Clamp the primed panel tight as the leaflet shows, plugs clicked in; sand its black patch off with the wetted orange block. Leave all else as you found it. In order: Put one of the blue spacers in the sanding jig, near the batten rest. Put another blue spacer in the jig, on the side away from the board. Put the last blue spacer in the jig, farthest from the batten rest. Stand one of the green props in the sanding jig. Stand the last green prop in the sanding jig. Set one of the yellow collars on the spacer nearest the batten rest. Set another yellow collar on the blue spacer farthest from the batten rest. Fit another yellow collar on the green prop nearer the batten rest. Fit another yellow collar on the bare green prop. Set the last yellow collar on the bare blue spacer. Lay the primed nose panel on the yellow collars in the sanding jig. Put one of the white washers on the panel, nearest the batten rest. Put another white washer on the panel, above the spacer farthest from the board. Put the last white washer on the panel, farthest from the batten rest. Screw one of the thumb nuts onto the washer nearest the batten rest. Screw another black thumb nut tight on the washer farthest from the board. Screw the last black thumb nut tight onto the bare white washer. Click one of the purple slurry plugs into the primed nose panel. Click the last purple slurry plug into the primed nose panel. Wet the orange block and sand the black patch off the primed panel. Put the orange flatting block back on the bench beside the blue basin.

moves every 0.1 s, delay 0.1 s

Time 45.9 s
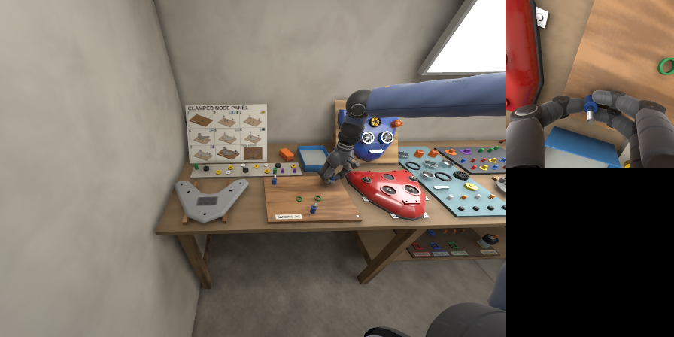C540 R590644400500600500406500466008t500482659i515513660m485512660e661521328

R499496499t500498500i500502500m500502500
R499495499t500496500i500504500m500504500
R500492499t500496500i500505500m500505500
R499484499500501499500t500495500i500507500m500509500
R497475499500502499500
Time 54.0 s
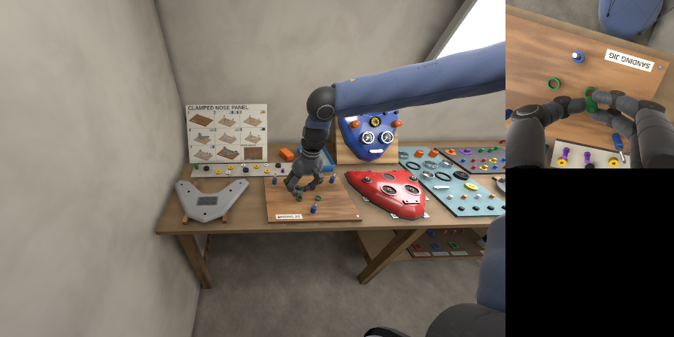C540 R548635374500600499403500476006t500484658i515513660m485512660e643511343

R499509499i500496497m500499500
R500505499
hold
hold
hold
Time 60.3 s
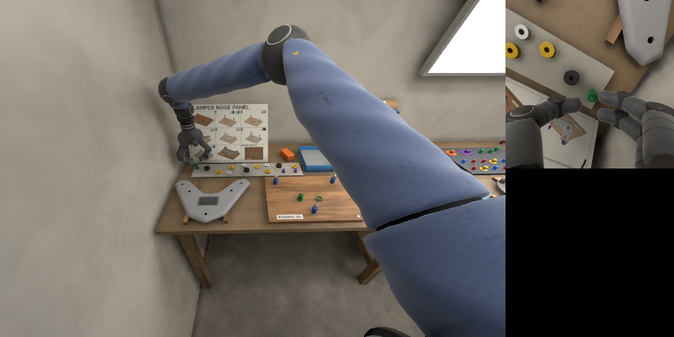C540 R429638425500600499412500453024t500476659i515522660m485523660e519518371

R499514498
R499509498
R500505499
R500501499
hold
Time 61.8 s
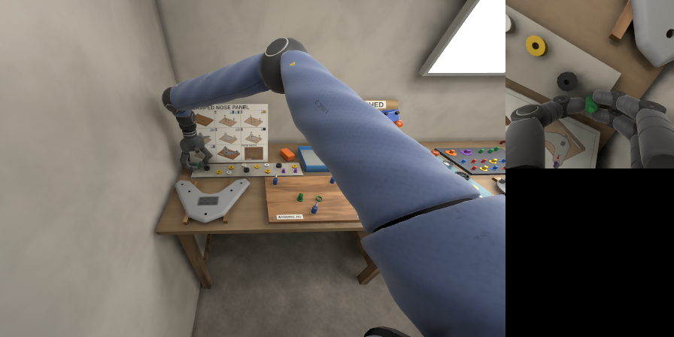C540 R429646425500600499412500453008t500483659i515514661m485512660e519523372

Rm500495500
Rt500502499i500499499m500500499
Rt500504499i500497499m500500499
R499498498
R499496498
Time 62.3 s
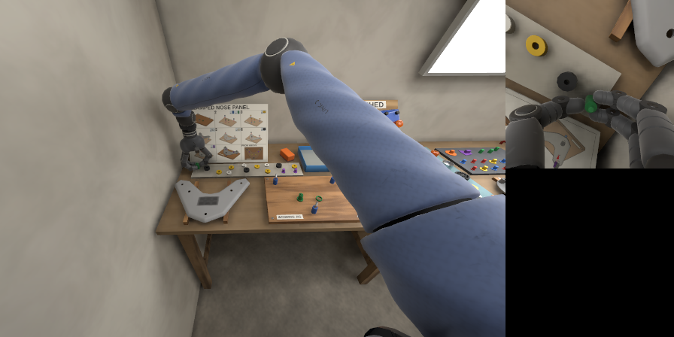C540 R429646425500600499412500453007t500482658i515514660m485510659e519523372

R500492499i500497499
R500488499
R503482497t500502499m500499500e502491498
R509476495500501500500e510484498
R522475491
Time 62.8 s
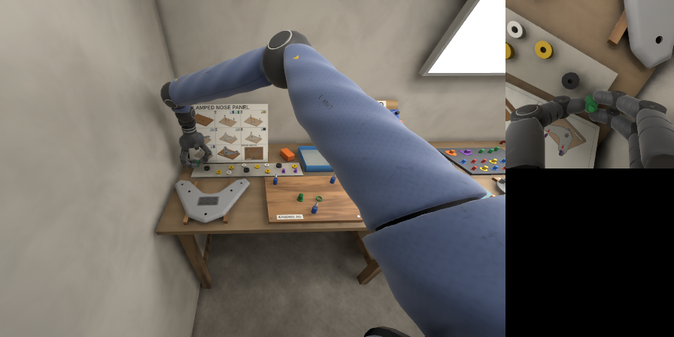C540 R431640425500600499412500453006t500483659i515514660m485510659e520520371

R536480485500502500500
R546487482500503500500
R549492480500503500500t500503499i500496498m500499499e552489503
R551496479499504499500e552491501
R550496480499504499500m500498499e551495500
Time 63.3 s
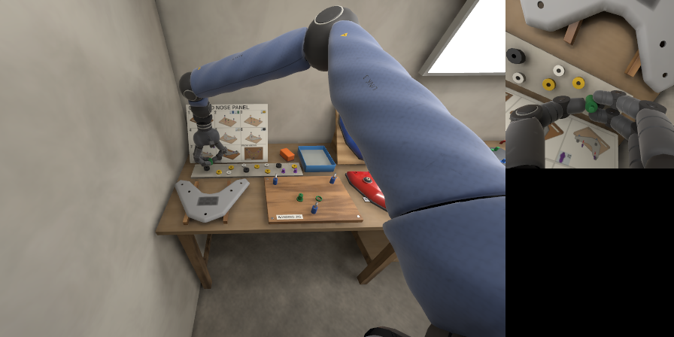C540 R452632417500600501409500457006t500483659i515514660m485509659e544510373

R549496480499504500500e550497499
R549496480499505500500e551497497
R550496480499505499500e550498495
R549497480499505499500e548499493
R549497480499506499500e549500491
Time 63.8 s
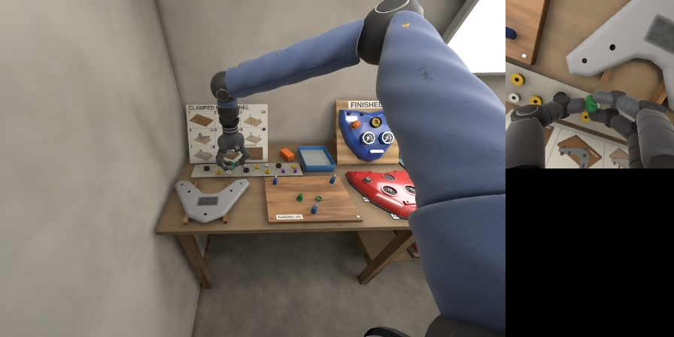C540 R479631407500600500406500466005t500483659i515514660m485509659e573506371

R549496480499506499500e549500489
R550496480499505499500e549499486
R550496480499505500500e549500484
R549496480499506500500e549502483
R550496480499506499500e548503481
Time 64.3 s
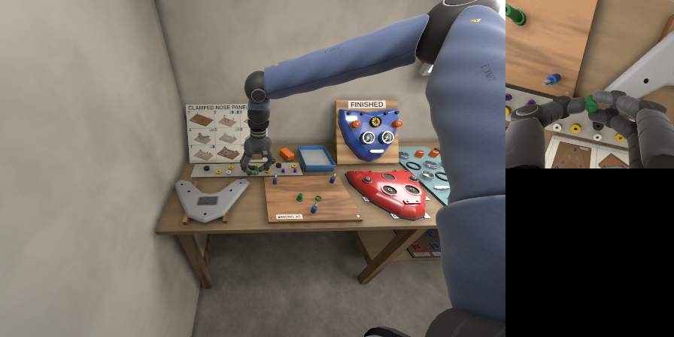C540 R507629397499600500403499476005t500483659i515514660m485509659e601505364

R549497480500505499500e546504479
R549496480500505499500e547504476
R550495480499505499500e548505474
R550496480499505499500e547507473
R549496480499504499500e547507470
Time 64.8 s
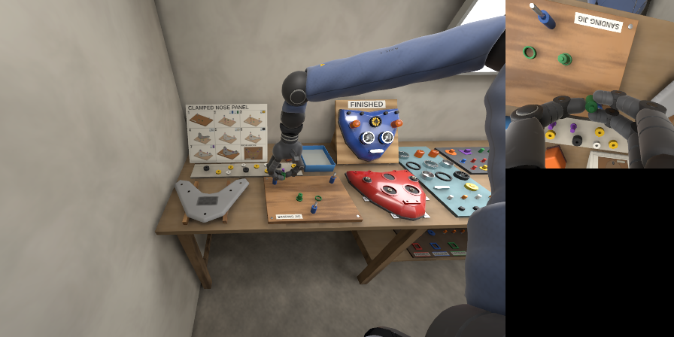C540 R531628388500600500401500484005t500483659i515514660m485509659e627506352

R549496480500504499500e546510468
R547497481500504499500i500495498m500500501e544512467
R544498482e539513468
R538500484499502499500e533513472
R530502488e526513478
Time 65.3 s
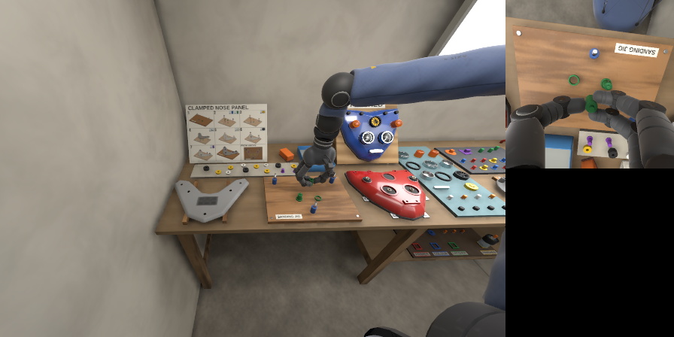C540 R560627378499600500400499491005t500483659i515514661m485509660e652511335

R520504491500501499500e517511485
R511507494e510509492
R505505497
hold
R499499499
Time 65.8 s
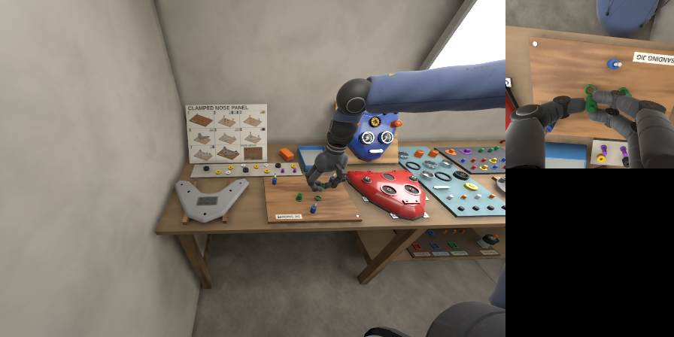C540 R568630375500600500400500493005t500483659i515514661m485509660e660516327

hold
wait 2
R499503499
R499508499
R499514500
R499517500
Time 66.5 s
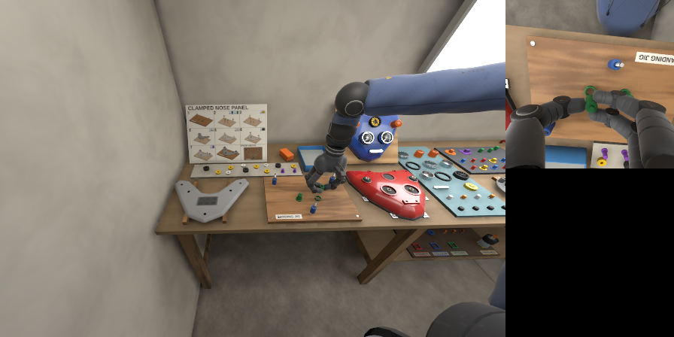C540 R568633375500600500400500493005t500483659i515514661m485509660e660517328

R499517499
R499514499
R499509499
R499505499i500495497m500499499e501502500
hold
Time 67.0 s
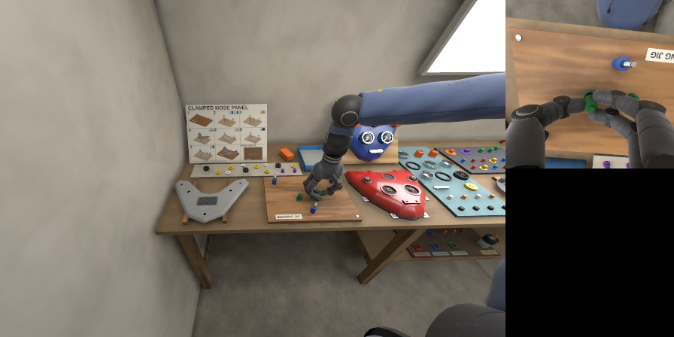C540 R568641375500600499400500493005t500483659i515514661m485509660e659521331

hold
hold
R500500499
R500501498
R499502498
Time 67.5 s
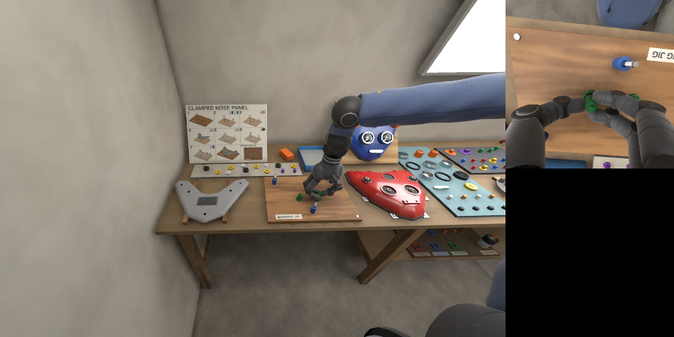C540 R568642375500600500400500493005t500483659i515514660m485509659e659521331

R499503499
R499504499
R499504499
R499504499
R499503499
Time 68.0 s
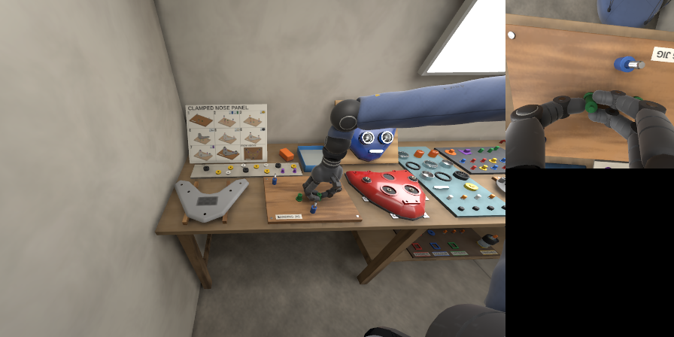C540 R568645375500600500400500493005t500483659i515513660m485508659e659522331

R499498499
hold
hold
hold
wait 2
R499498499t500502499i500498499
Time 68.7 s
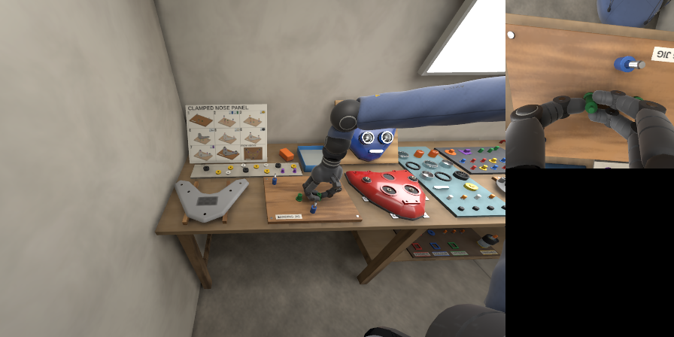C540 R568644375500600500400500493005t500483658i515513660m485508659e659522331

R499497499t500501500i500499500
R499496499t500499500i500501500m500501500
R499496499t500497500i500503500m500503500
R499495499t500496500i500504500m500504500
R499492499t500493500i500507500m500512500
R497486501t500492500i500510500m500515501
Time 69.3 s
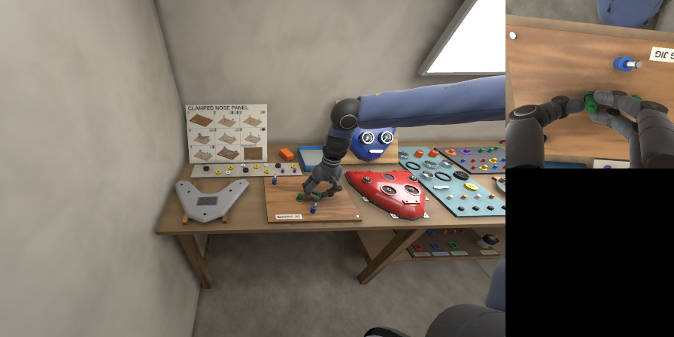C540 R568644375500600500400500493009t500481659i515516660m485510659e659522331

R493479505
R482477514i500504500
R471478523m500502500e474482521
R465484530e465482528
R462489532e464487529
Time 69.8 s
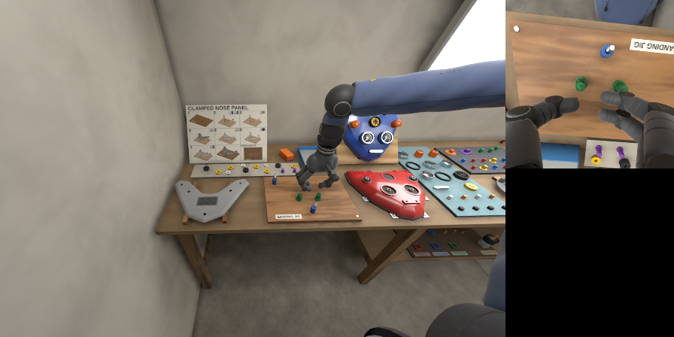C540 R561634382500600500400500493030t500473659i515525660m485526660e652515336

R462492532e463492529
R462492533e462493528
R462492533e462495526
R461493532e461496525
R461493532e460498524
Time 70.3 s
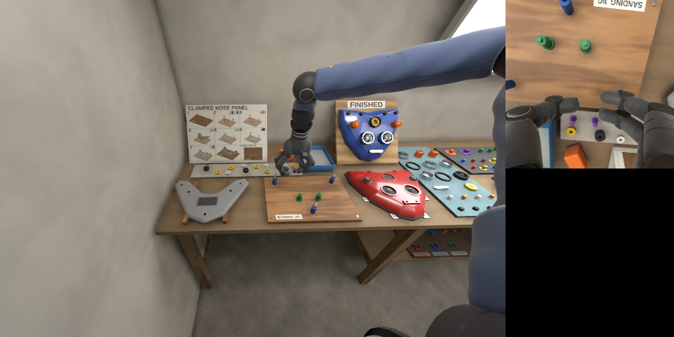C540 R541630399501600499400500493030t500472659i515525660m485525660e630509351

R462494532e459499523
R466498529e463502520
R470502526e469505517
R477509519e475509515
R485513512
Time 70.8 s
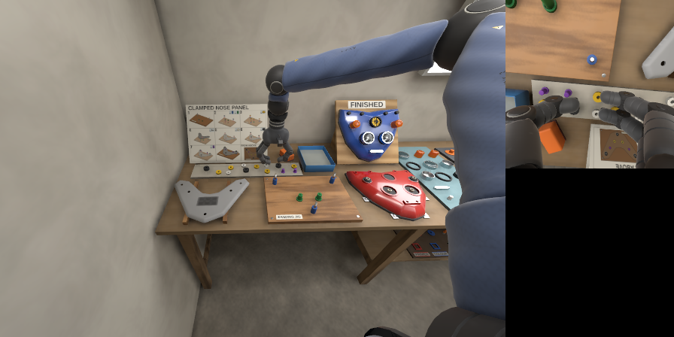C540 R523628415501600499400501493030t500472659i515525660m485525660e609508362

R492512506
R497509501
hold
hold
hold
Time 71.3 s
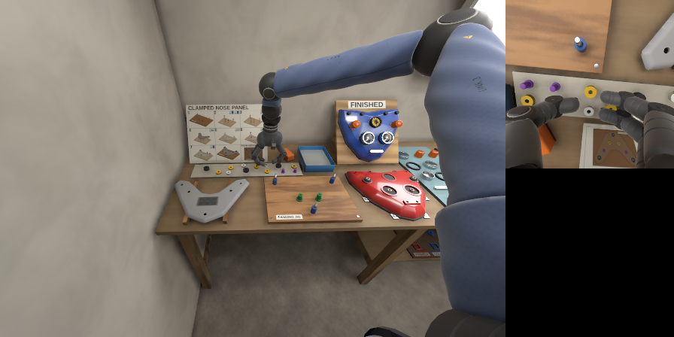C540 R517635420500600499400500493030t500472659i515525660m485525660e604511365

R499499499
hold
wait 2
R499503499
R499509499
R499517498
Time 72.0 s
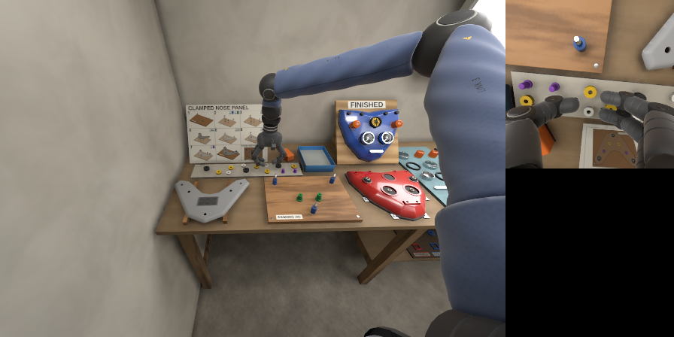C540 R517636420500600500400500493030t500472659i515525660m485525660e604512366

R499521498500499500500
R499520499
R499516499500500500500e497510504
R499510499
R499505499
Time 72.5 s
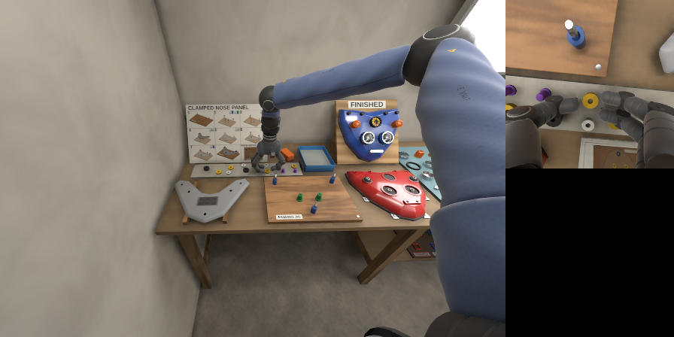C540 R517646419500600499400500492030t500472659i515525660m485525660e603517368

hold
R500500499
hold
hold
Rt500505500i500495500m500496500
Rt500506500m500495500
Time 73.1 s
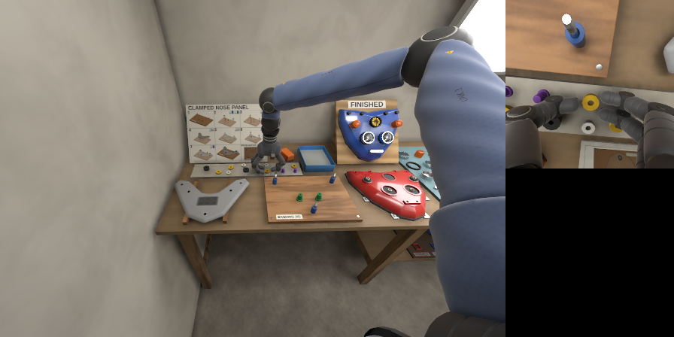C540 R517648420500600499400500492030t500472659i515525660m485525660e603518368

Ri500494500m500495500
Rt500503500i500494500m500495500
Rt500502500i500494500m500495500
Rt500503500i500494500m500495500
Rt500498500i500500499m500495500
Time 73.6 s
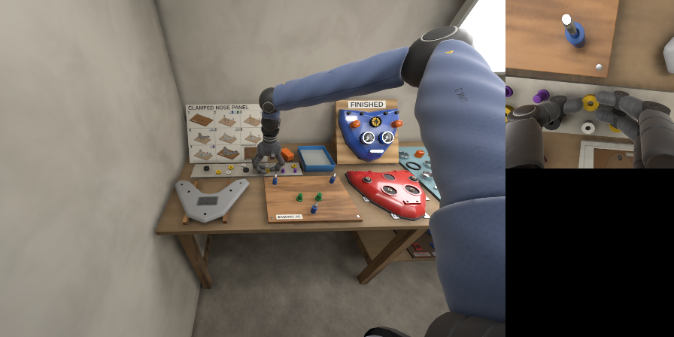C540 R517648420500600499400500492017t500479659i515517661m485518660e603518368

Rt500500499i500498499m500499500
Rt500503498i500497498m500498499
Rt500505497i500496498m500498498
Rt500505498
R499497498t500505498i500495498m500497498
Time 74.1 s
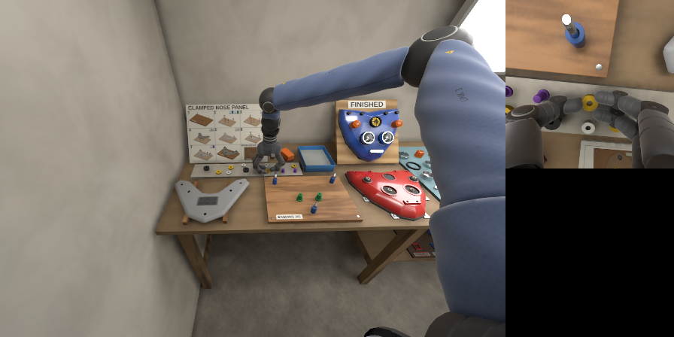C540 R517648420500600499400500492015t500478658i515516660m485516660e603518368

R499494498m500496498
R499490499t500504499
R500485498
R502478490500498500500
R505473481500496500500
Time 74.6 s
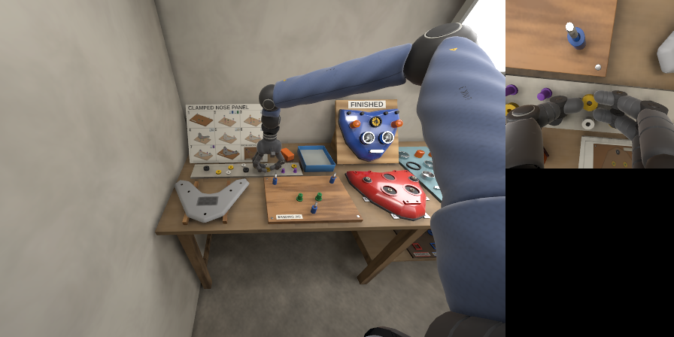C540 R517644419500600499400500492015t500479659i515515660m485516660e604516367

R508470472500492500500e518481486
R510469467500489500500e519479484
R509473467500488500500
R508480470499489500500t500506497i500495498m500496498
R507491475499492499500m500495498
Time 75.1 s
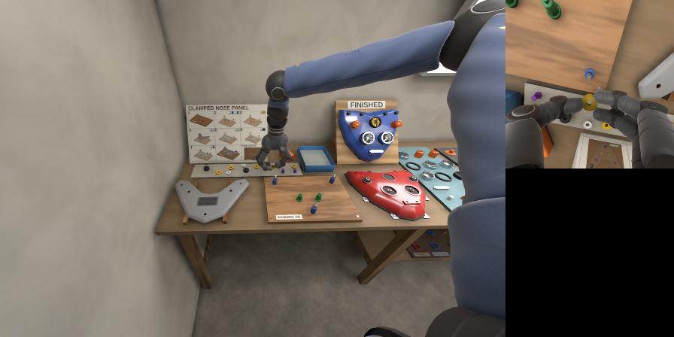C540 R521631407500600500402500479015t500479659i515515660m485516660e614507360

R505500481499495499500t500507497i500494497m500495497
R502505489t500506498i500495498m500496498
R500506495t500505498i500496498
hold
hold
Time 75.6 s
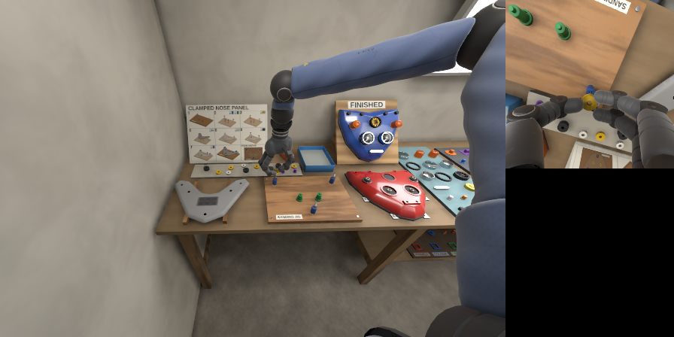C540 R524630398500600500405500469014t500479659i515515661m485516660e618507358

hold
R499499499
R499500499500499500500
R500502499
R500503499e500501500
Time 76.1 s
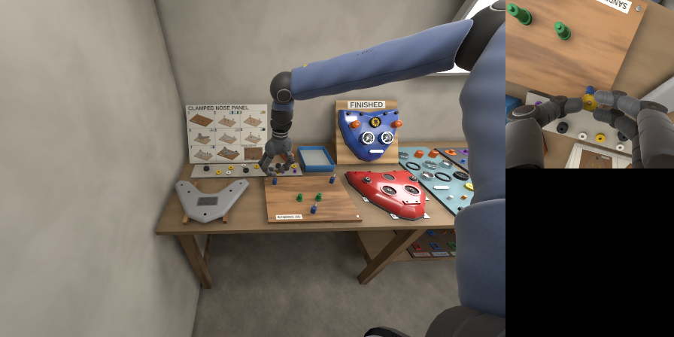C540 R524630398500600499405500468014t500479659i515515661m485516660e618507358

R499504499
R499504498
R499506499
R500505499
R500505499t500505497i500495498
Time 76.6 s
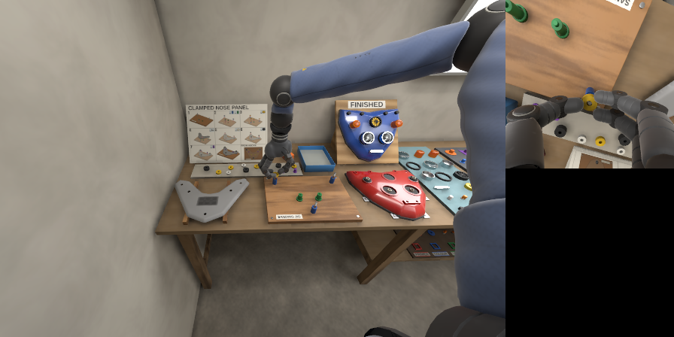C540 R524633398500600499405500468015t500479659i515516660m485516660e618507358

R500505499t500506496i500494497
R500505499m500495497
R500504499
R499504499
R499505499t500506497m500494497
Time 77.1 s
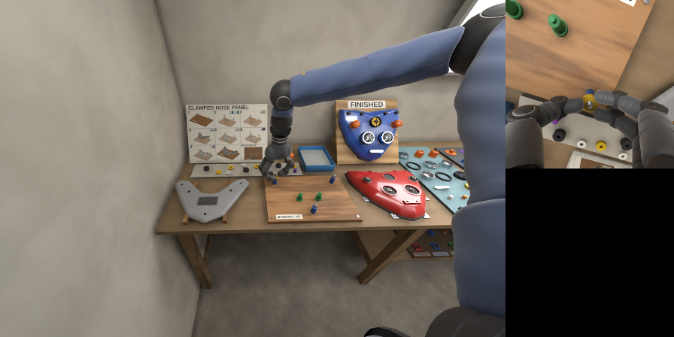C540 R525636397500600499405500468015t500479659i515516661m485517660e617509359

R500505499t500505498m500495498
R500503499t500504498i500495497m500496498
R500501499t500505498i500494497m500495498
hold
Rt500506498i500493497m500494497
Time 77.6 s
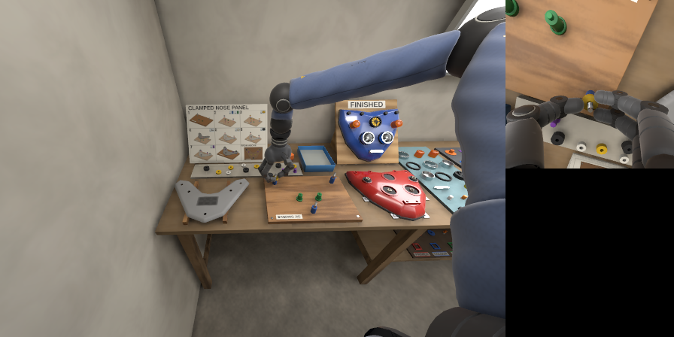C540 R525638398500600499405500468015t500479659i515516661m485517660e617511360

hold
hold
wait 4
Rt500505498
R499499499t500502499i500497499m500497499
R499498499t500499500i500501500m500501500
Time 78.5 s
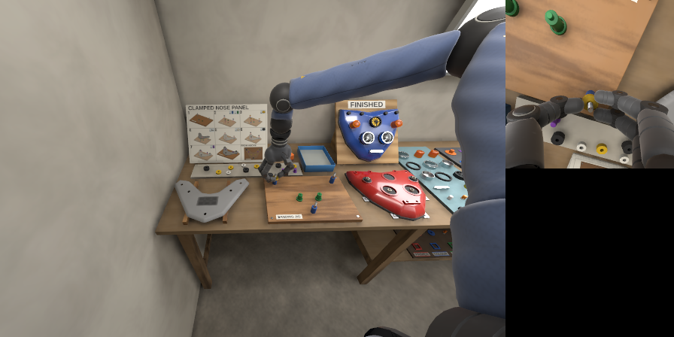C540 R525638398500600499405500468015t500479658i515516661m485517661e617511360

R499497499t500498500i500502500m500502500
R499495499t500497500i500504500m500504500
R499492499t500494500i500508500m500507500
R497485501500498500500i500508499m500507500
R494478507500493500500e495488498
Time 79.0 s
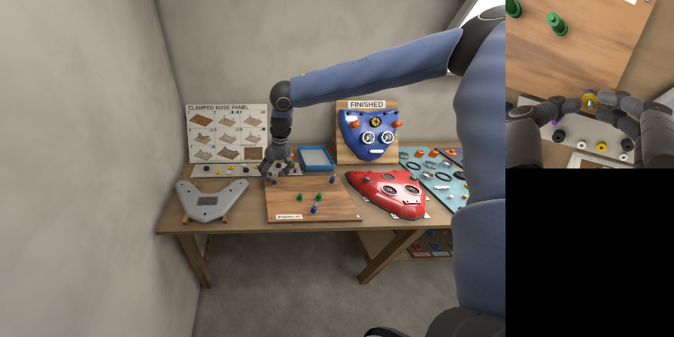C540 R524636398500600499405500468025t500475659i515522661m485522661e617510359

R486479519500480500500e482485503
R479486530500467500500e470487509
R476496535500459500500e464492513
R477502533501457500500e464496513
R478506532501457500500e464498513
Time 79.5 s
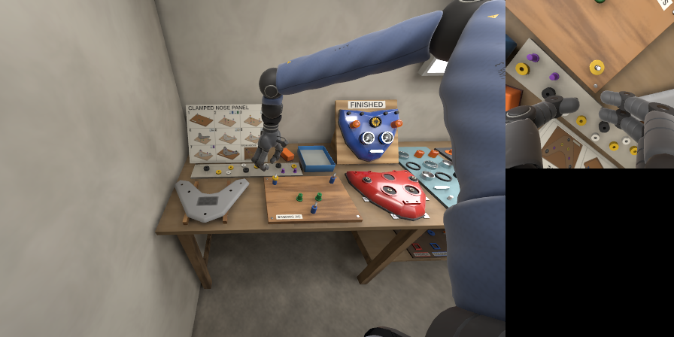C540 R516630411500600498434499425031t500473658i515526660m485526661e606503362

R478506531501459500500
R480506528501468501500e472509513
R484505522501479501500e483518512
R490505515501488500500e489518510
R494504509502495500500e492510506
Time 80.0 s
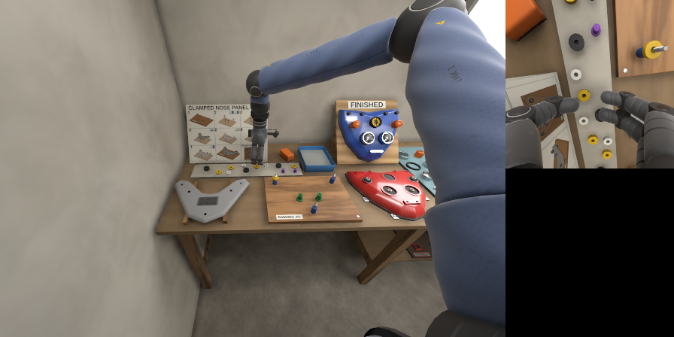C540 R506634426500600498487498401031t500473658i515526660m485526661e590505368

R496501503
R497499499501500500500
hold
R499499499
hold
hold
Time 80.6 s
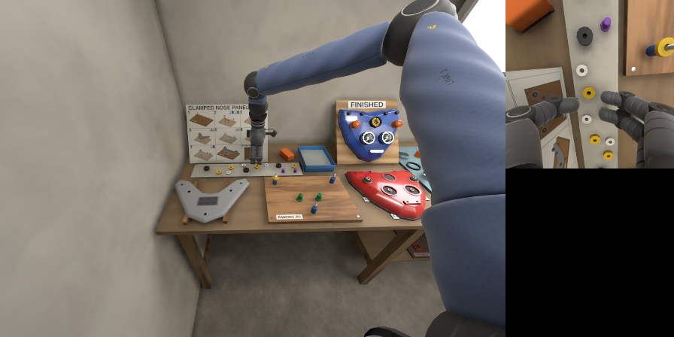C540 R504635428500600500489500401031t500473658i515526660m485526661e587507369

hold
R499503500
R498509501
R498516501
R498520501
R499520500
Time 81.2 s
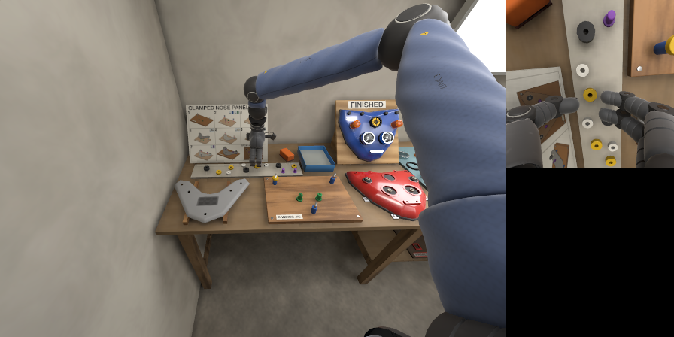C540 R504640429500600499489499401031t500473658i515526660m485526661e586509370

R500516499
R500510498
R500506498
R499502499
hold
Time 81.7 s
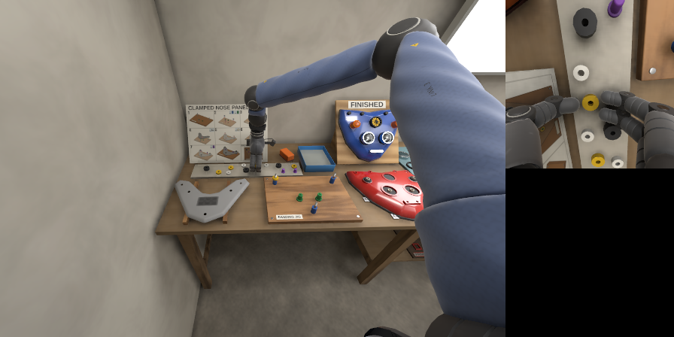C540 R504648429500600499489499401031t500473658i515526660m485526661e586514372

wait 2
Rt500506500i500495500m500494499
hold
Rt500505500i500495500m500494500
Rt500503500i500495500m500495500
Rt500502500i500495500m500495500
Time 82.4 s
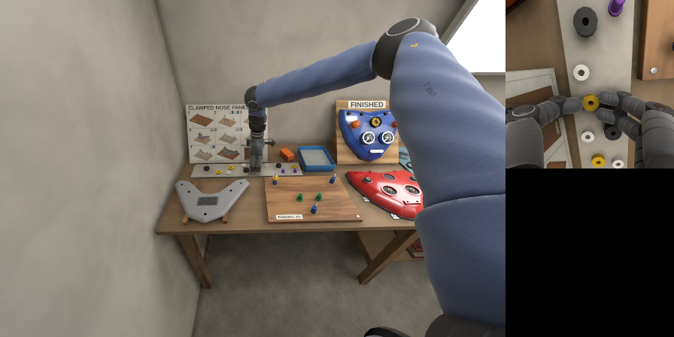C540 R504648429500600500489500401020t500478658i515521660m485520660e586515372

Rt500503500i500495500m500495500
Rt500500499i500499499m500499499
Rt500502498i500498498m500498498
Rt500504497i500496497m500496497
hold
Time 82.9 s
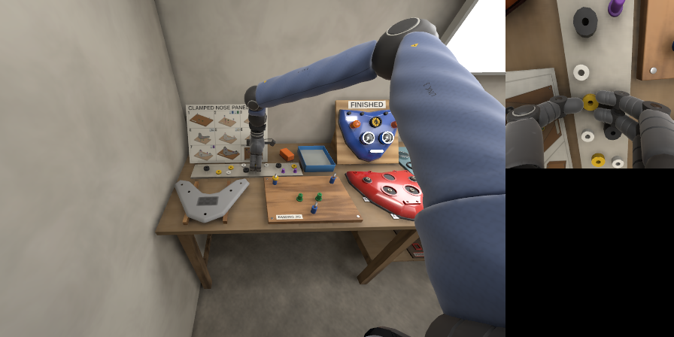C540 R504647429500600500489500401016t500479658i515518660m485517660e586515372

R499498499t500506498i500495498m500494498
R499496499
R499492499
R500488498
R505485496
